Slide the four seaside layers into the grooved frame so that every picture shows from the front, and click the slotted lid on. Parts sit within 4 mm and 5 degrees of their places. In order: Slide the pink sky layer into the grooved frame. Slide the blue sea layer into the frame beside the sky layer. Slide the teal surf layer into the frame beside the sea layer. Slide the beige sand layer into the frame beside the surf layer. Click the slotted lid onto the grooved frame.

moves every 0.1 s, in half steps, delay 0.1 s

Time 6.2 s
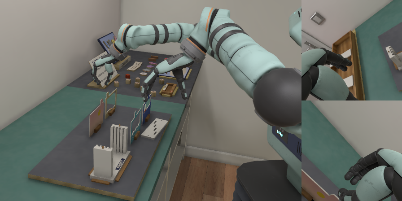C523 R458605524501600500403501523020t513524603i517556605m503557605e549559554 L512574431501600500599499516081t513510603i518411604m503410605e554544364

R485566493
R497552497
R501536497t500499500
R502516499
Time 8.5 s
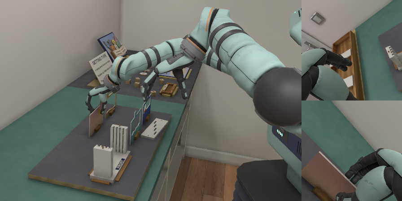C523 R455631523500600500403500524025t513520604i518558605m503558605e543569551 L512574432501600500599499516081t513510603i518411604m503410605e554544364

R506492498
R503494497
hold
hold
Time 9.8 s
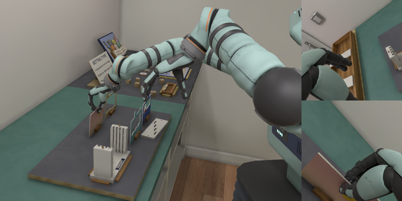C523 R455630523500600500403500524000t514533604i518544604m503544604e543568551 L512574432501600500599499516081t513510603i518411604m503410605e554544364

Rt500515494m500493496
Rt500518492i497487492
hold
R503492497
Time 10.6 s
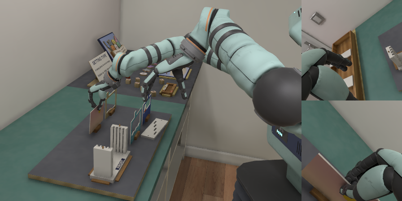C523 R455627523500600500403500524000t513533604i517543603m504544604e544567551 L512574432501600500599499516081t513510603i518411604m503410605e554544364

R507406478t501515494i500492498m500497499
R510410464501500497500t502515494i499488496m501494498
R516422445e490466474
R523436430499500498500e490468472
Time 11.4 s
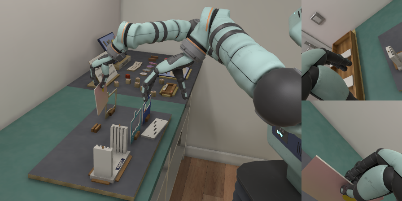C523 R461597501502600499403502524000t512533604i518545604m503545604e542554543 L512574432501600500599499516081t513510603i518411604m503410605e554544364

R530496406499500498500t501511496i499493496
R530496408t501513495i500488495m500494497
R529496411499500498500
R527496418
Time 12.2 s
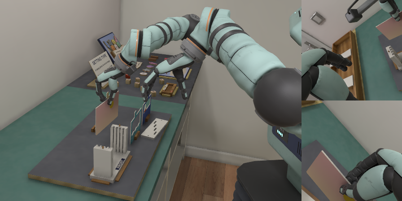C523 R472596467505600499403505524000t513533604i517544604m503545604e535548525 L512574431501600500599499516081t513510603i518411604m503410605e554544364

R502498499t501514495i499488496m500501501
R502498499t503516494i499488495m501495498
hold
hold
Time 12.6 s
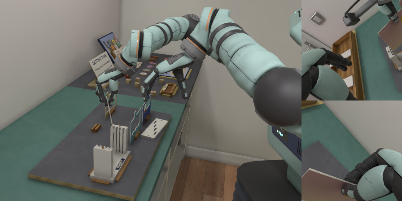C523 R472596466505600499403505524000t510534604i516542605m503549607e534548524 L512574432501600500599499516081t513510603i518411604m503410605e554544364

Rt503505499i503507501
Rt504507498i504509501
Rt505510497i505509501
Rt504510496i503505499
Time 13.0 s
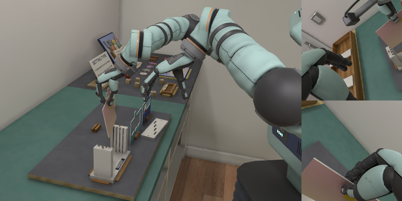C523 R472596466505600499403505524000t513535604i519547606m504547606e534548524 L512574431501600500599499516081t513510603i518411604m503410605e554544364

Rt502509496i500496497
Rt501507496
hold
hold
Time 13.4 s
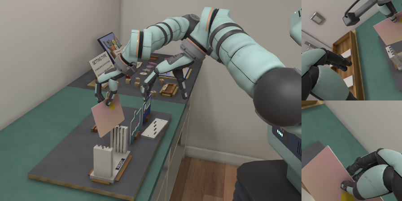C523 R472596466505600499403505524000t515538603i521551604m504547606e534548524 L512574431501600500599499516081t513510603i518411604m503410605e554544364

hold
hold
hold
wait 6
R502496499501498504500
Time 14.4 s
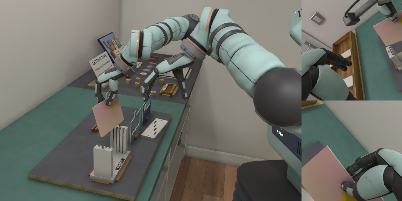C523 R472596466505600499403505524000t515538602i521550604m504547606e534548524 L512574431501600500599499516081t513510603i518411604m503410605e554544364

R500496500502496506500
R504494499503492514500
R508494497506486521500
R510496498506484523500
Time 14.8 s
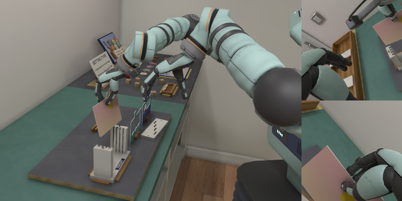C523 R472596466497600501402497520000t515538602i521550604m504547606e535548525 L512574431501600500599499516081t513510603i518411604m503410605e554544364

R511498500507484525500
R510500498506484523500
R509502497507486519500
R508502497504492511500
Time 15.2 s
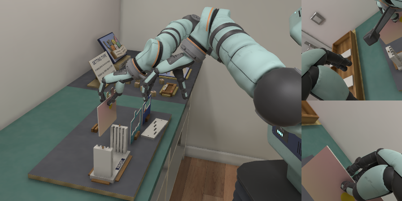C523 R473596466479598504403479507000t515538602i521550604m504547606e536549530 L512574431501600500599499516081t513510603i518411604m503410605e554544364

R504502499
R502500499
hold
R503498501
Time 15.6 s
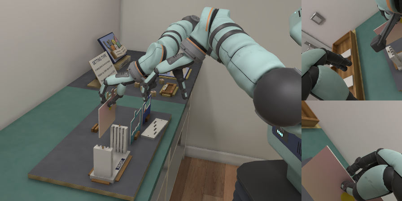C523 R473597466476597505403475504000t515538602i521550604m504547606e537550531 L512574431501600500599499516081t513510603i518411604m503410605e554544364

hold
R502496499
hold
R504498499
R502506499
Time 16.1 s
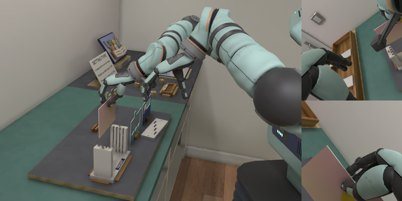C523 R473597466476597505403476504000t515538602i521550604m504547606e537550531 L512574431501600500599499516081t513510603i518411604m503410605e554544364

R503512501499500503500
R503516501
R502516499
R504516499
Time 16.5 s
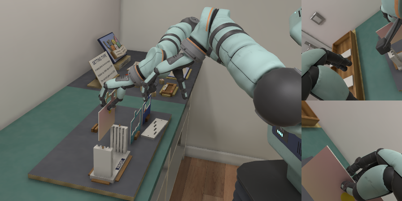C523 R473601466475597505403475505000t515538602i521550604m504547606e536551532 L512574431501600500599499516081t513510603i518411604m503410605e554544364

R504514499e496504495
R502514499e497504497
R502512499e496504495
R504506499e496504495
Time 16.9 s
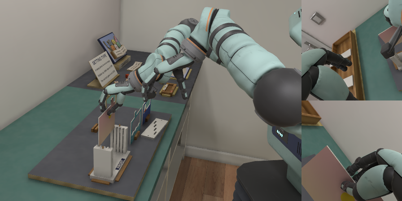C523 R473605466475597504403475505000t515538602i521550604m504547606e535552531 L512574431501600500599499516081t513510603i518411604m503410605e554544364

R504500499
hold
hold
R502516499
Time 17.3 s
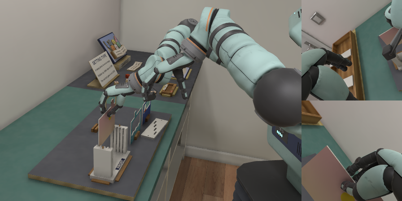C523 R473606466475597504403475505000t515538602i521550604m504547606e535553531 L512574431501600500599499516081t513510603i518411604m503410605e554544364

R502536499
R503552497
R503560497
R502558499
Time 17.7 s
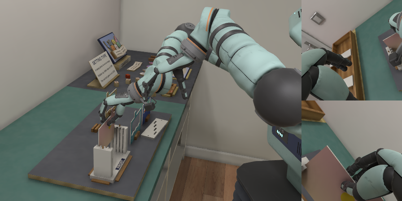C523 R473615466475597505403475505000t515538602i521550604m504547606e533556531 L512574431501600500599499516081t513510603i518411604m503410605e554544364

R504552501501498502500
R504540501
R504524499
R502510499t498497502
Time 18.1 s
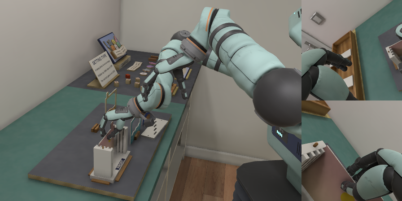C523 R473626466474596505404474504000t515538602i521550604m504547606e531563530 L512574432501600500599499516081t513510603i518411604m503410605e554544364

R502502499t497495503
Rt496494503
hold
Rt498501500m500497499
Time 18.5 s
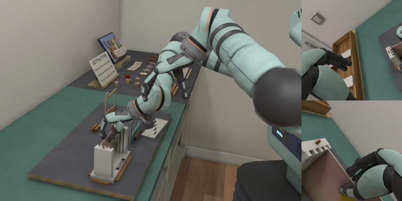C523 R473627466474596505404474504001t513532605i521548603m504545605e531564530 L512574431501600500599499516081t513510603i518411604m503410605e554544364

Rt499506498
Rt501498499i498501502m500505501
Rt501490499i498507503m500513501
R504492499t502484498i496513502m500517500
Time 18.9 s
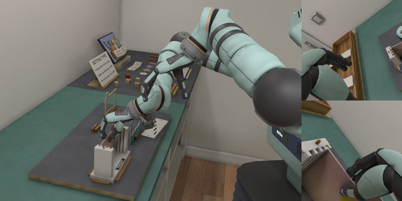C523 R473627466474596505404474504003t512532605i520549605m504546605e531564530 L512574431501600500599499516081t513510603i518411604m503410605e554544364

R504476499t501488500i497512501m500511500
R503454501t500494500i499506500m500504500
R506428511500502500500i500500499e519458510
R511416524499502498500t500501500i501498499e527454520
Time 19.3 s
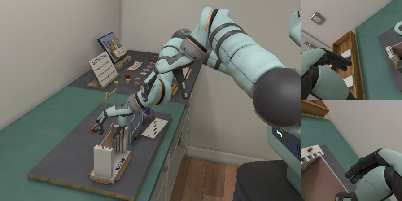C523 R473622466474596504404474504028t513519604i517561606m504559605e532562531 L512574431501600500599499516081t513510603i518411604m503410605e554544364

R519432553498504494500t500501500
R529460579499506492500
R532482593499508492500
R532492599497508491500
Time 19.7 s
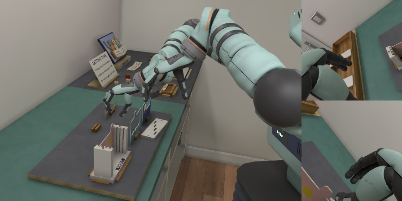C523 R477609477478597504403477507026t513520604i518558605m504559605e540554541 L512574431501600500599499516081t513510603i518411604m503410605e554544364

R534498598498508490500
R535498596498506490500
R535498596498506490500
R533496596498508490500
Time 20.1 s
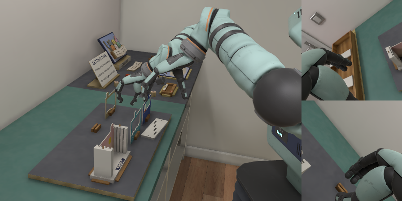C523 R485608502485599503402485513026t513520604i518558605m504559605e555556557 L512574432501600500599499516081t513510603i518411604m503410605e554544364

R533496596498508490500
R533496596498508490500
R533496596498508490500
R532496595498508490500
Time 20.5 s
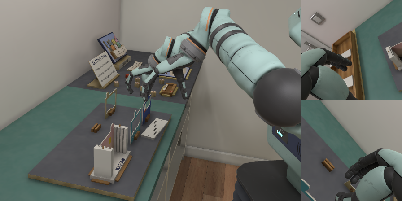C523 R492608524493600501402493519026t513520604i518558605m504559605e572558568 L512574432501600500599499516081t513510603i518411604m503410605e554544364

R532496595498506490500
R534500594499506492500
R533512590
R530528581501502497500
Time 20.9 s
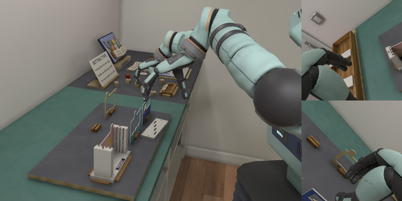C523 R499609545499600500403499523026t513520604i518558605m504559605e588561573 L512574432501600500599499516081t513510603i518411604m503410605e554544364

R519546553e525512506
R510556522
R504548505
R502534499
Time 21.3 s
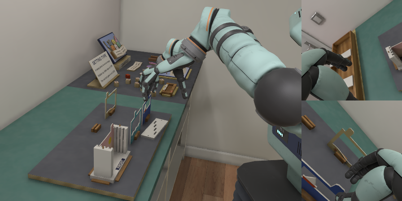C523 R503619555500600500403500524026t513520604i518558605m504559605e595563574 L512574432501600500599499516081t513510603i518411604m503410605e554544364

R503516497
R503502497
hold
hold
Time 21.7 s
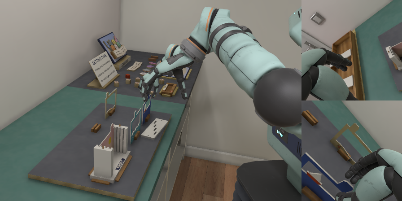C523 R503624555500600500403500524026t513520604i518558605m504559605e594563574 L512574432501600500599499516081t513510603i518411604m503410605e554544364

Rt500506500i500494500m500494500
Rt501516499i500490500m500489500
Rm500488500
Rt501511499i500490499
Ri500493499
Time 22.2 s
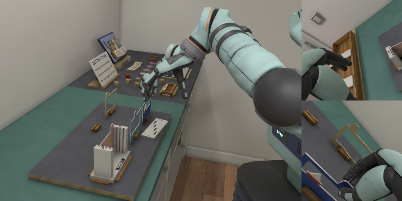C523 R503624555500600500403500524006t514531604i518551605m504550606e594563574 L512574432501600500599499516081t513510603i518411604m503410605e554544364

Rm500498499
Rt500505499i500494499m500497499
Rt500507498i499493497m499496498
Rt500509497i499491496
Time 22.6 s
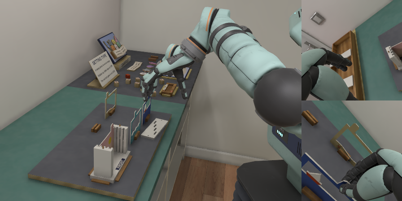C523 R503624555500600500403500524000t514534604i518546605m504546605e594563574 L512574432501600500599499516081t513510603i518411604m503410605e554544364

Rt500511496i499490495
Rt500513495i499490495
Rt500515494m501498499
R504492499
R504476499
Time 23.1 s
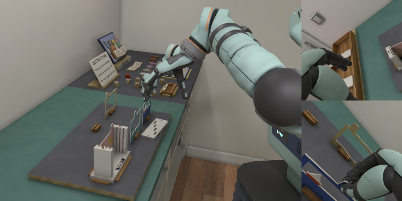C523 R503624555500600500403500524000t513534604i517544604m502545605e594563574 L512574432501600500599499516081t513510603i518411604m503410605e554544364

R501454497
R501428497
R503408497t499502499i501499500m501500500
R501400491t499503499i502498500m501499500
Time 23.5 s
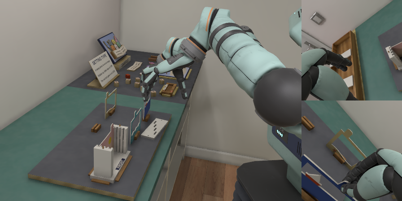C523 R503615555500600500403500524000t512535604i517545604m503546605e596563574 L512574432501600500599499516081t513510603i518411604m503410605e554544364

R497402480t500505498i502496500
R489412459t500507497i501494498m500497499
R482426439t501509496i499493497m499496498
R477450419t501510495m499494497
